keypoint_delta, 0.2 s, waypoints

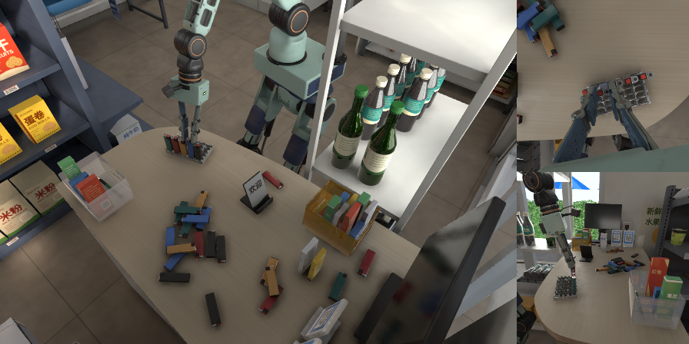R -214 762 774, -12 96 -26, -92 -1 40, 20. Base. Camera 866, 0 77 63, 100 0 0

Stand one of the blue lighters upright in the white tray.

R497501490495504516513504508 B500500500
